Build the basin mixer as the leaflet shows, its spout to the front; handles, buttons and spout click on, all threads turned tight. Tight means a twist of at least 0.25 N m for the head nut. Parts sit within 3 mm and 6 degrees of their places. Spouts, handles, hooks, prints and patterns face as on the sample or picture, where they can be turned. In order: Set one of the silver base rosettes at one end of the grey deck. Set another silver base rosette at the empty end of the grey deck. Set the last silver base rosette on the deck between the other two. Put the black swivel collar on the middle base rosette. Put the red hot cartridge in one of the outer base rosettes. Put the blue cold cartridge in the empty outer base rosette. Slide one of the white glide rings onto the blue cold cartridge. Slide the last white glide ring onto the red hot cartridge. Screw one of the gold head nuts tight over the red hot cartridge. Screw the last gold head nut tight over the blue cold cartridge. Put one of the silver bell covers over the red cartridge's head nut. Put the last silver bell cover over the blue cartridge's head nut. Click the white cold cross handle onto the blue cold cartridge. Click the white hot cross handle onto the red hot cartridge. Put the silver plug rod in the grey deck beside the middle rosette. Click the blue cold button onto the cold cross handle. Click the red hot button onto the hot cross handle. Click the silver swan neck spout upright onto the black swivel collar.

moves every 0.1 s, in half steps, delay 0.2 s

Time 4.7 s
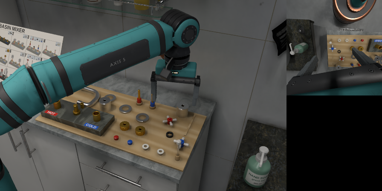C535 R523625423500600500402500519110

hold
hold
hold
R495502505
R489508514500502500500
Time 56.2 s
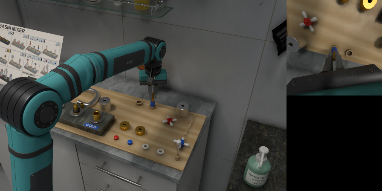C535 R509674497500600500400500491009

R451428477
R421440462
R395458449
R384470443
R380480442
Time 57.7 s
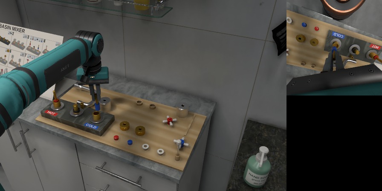C535 R453657469500600500400500491009

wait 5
R500498498
hold
hold
R501508496
R501518496
R500524498
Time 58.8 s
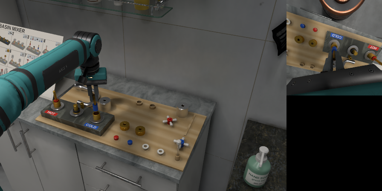C535 R452657468500600500400500491009

R498526498
R498530498
R498534498
R500536498
R500540498
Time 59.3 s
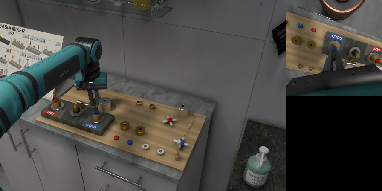C535 R452662468500600501400500491009

R500540498
R500538498
R500530498
hold
R500530498
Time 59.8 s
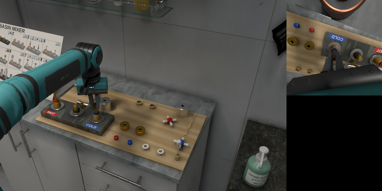C535 R452667468500600501400500491009

hold
hold
R500520498
R500512498
R500504498
R500496498
R500494498
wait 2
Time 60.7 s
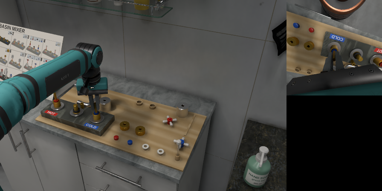C535 R452667468500600501400500491009

R500494498500500500512
hold
hold
R498498498
hold
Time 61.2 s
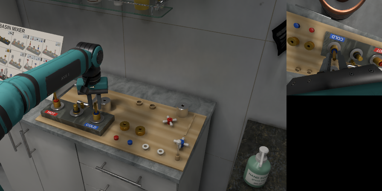C535 R452667468499600500400499491021

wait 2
R500480498
R500462498
R500442498
R505436493500498498500
R528452481500496500500
R553472465500494500520
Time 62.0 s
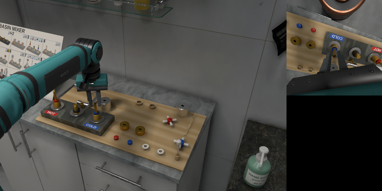C535 R452662468500600500400500491021

R578496447500490500500
R592510437500488500500
R600522430500488498500
R602528429498488498500
R604532429498488498500
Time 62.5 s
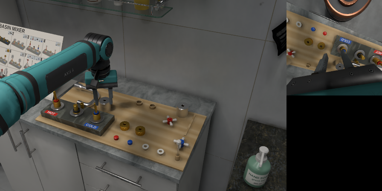C535 R465656461499600501401499485041

R603534431498488500500
R601538432500488500500
R601538432500488498500
R599542432500488498500
R599544432498488498500
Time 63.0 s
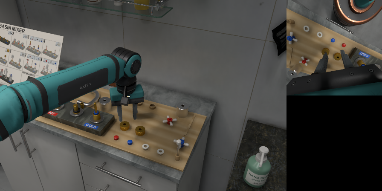C535 R488664446499600500403499476041

R595548435498488498500
R588550440498488498500
R567548453
R544540467498494498500
R521526483
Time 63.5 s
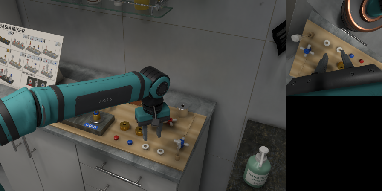C535 R509674432499600501405500467041

hold
R500500498500500500500
hold
hold
R498510500
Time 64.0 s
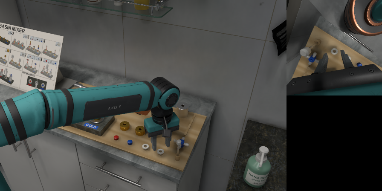C535 R515680428500600500406500465041

R498524500
R498534500
R498532498
R498522498
hold
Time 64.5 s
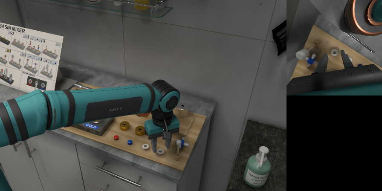C535 R515683428500600500406500465041

hold
R498498500500500500460
hold
hold
hold
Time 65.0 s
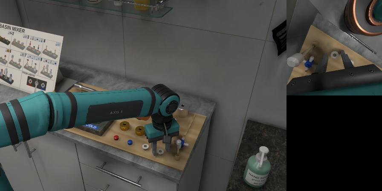C535 R515686428500600500406500465041

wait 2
R494480501
R487462506500498498500
R466442518500496498500
R444432533500494500500
R423428545500492500500
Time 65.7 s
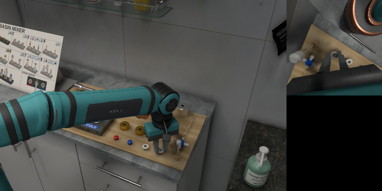C535 R515684429500600500406500465023

R413430554500490500500
R406436559502488500500
R402442560502488502500
R402446562502488502500
R400448564500488502500
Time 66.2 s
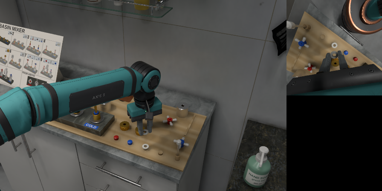C535 R499669439501600500409501459023

R400452564500488500500
R397456565502488500500
R397462565502488502500
R397468565502488502500
R397476565500488502500
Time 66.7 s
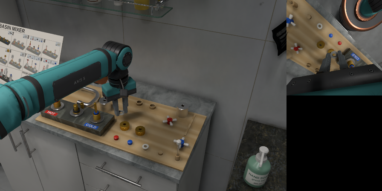C535 R477658453501600499413501451023

R404488560502488502500
R425504548502490502500
R450516532
R473516516
hold
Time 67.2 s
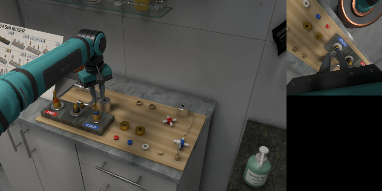C535 R456654466500600500418500443023

hold
hold
R500508498
R500518498
R500524498
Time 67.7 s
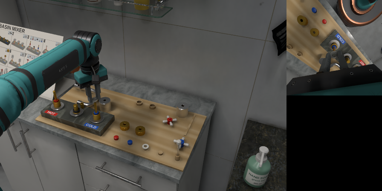C535 R452656468500600500418500442023

R498524498
R498528500
R498536500
R500544498
R500548498
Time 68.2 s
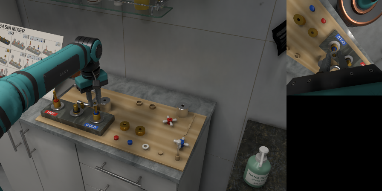C535 R452662468500600500418500442023

R500540498
R498530498
R498514498
hold
hold
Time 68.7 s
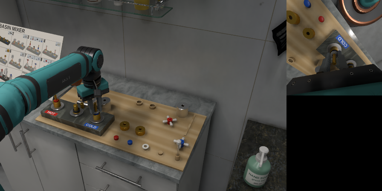C535 R452671468500600500418500442023

hold
R500498498500500500512
hold
hold
hold
hold
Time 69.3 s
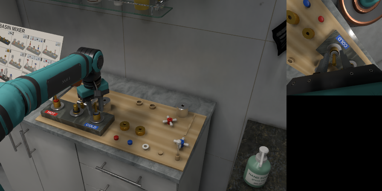C535 R452672468500600500418500442035

hold
R498480500
R498458500
R500434498
R503422496500498498500
R517432487500492498500
R535454474500484500506
R561484454500472500500
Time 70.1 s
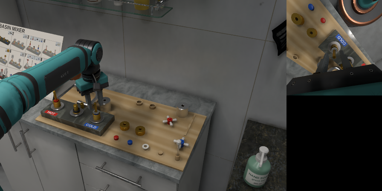C535 R453662468500600500419500442035

R579506441500462500500
R591522433500458500500
R595530431498456500500
R598536430498456498500
R598542428498454498500
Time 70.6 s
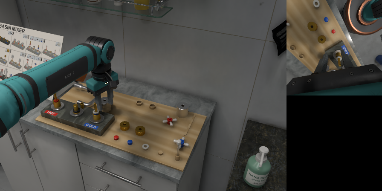C535 R466659459500600501433500426041

R598546428500454498500
R598550430500456500500
R593554433498458498500
R586558438498460498500
R566554451498470498500
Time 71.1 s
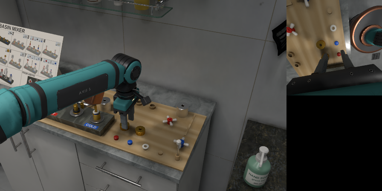C535 R488668444499600501462501407041

R544544467498480498500
R522528481498490498500
hold
hold
R498498498500500500500
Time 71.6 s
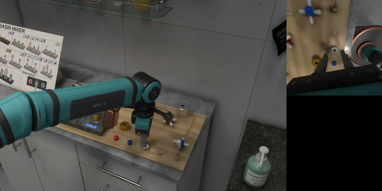C535 R501679435500600500483500401041

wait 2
R498512500
R498524500
R498534500
R498532500
R498520500
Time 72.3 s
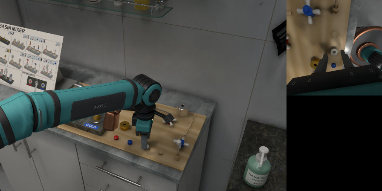C535 R502682435500600500484500401041

hold
R498500498
R498498498500500500460
hold
hold
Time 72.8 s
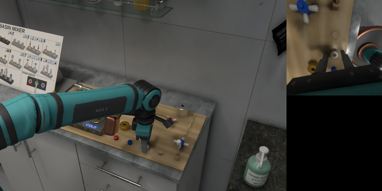C535 R502686435500600500484500401041

hold
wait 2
R498480498
R494460501
R476434512500498500500
R453422526500496500500
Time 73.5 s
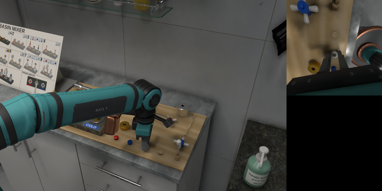C535 R502685435500600500484500401023

R428422540500494500500
R412428550500494500500
R401436556502492500500
R396444561502492500500
R394450563502490502500
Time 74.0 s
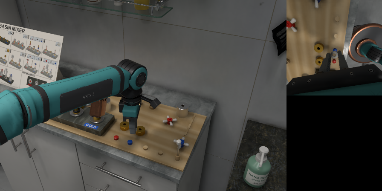C535 R489669442501600499487499401023

R392454562502490502500
R392458562502490502500
R390462562500492500500
R389464564500492500500
R389468566502492502500
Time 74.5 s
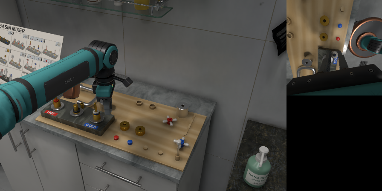C535 R465659456501600500494500400023

R387470565502490502500
R387474565502490502500
R387478565500490502500
R387482565500490502500
R387488565502490502500
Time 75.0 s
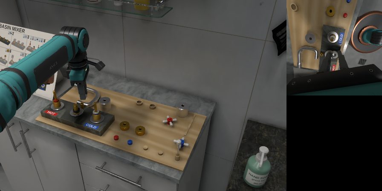C535 R440652470501600500500500400023

R387494565502490502500
R389506564502492502500
R398518559500492502500
R423530545
R450536528502496500500
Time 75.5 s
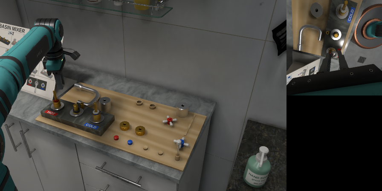C535 R416651484501600500507500400023

R478526512
R491512503
hold
hold
hold
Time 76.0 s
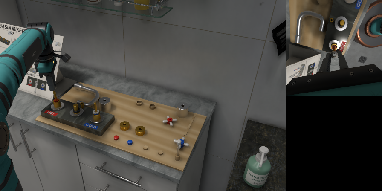C535 R407656489500600500509500400023

hold
hold
R502500498
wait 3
R500508498
R500516498
R500522498
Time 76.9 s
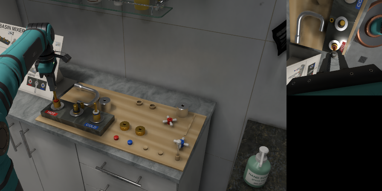C535 R407657489500600500509500400023

R500522498
R500528498
R500536498
R500544498
R500546498
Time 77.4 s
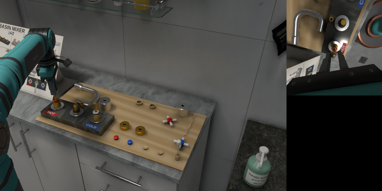C535 R407662489500600500509500400023

R500538498
R500530498
hold
hold
hold
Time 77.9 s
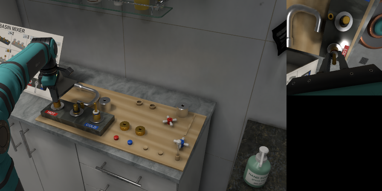C535 R407671489500600500509500400023

R500500498500500502512
hold
hold
hold
hold
hold
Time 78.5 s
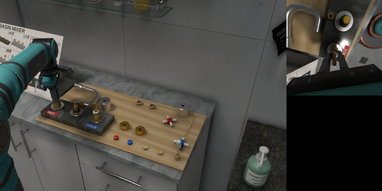C535 R407672489499600500509500400023

hold
hold
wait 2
R500480498
R500458498
R503432496
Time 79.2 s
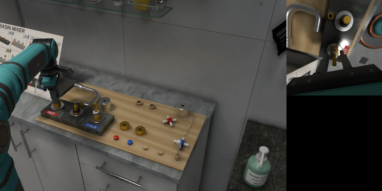C535 R407672489500600500509500400035

R509418494
R535420486
R563432477500500498521
R591452465
R607468458
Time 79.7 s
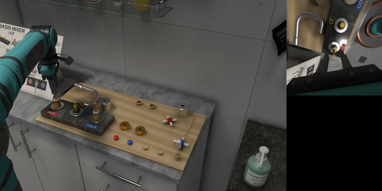C535 R410657488499600500509500400037

R615484455
R619496456
R620506454
R620510454
R620516454
